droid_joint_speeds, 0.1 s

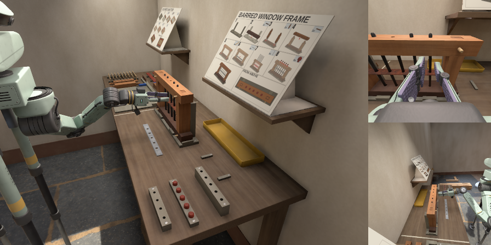R joints -85 55 73 146 -23 -68 -43, 732 92 216, 98 1 -18, 1 -100 0, 22. Torso joints 606. Base. Camera 444 -871 622, 33 81 -48, 93 -38 0

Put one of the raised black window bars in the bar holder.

[0.38, 0.79, -0.79, -0.29, -1.27, -0.70, -0.18, 0.82, -0.003, 0.000, 0.000, 0.00]
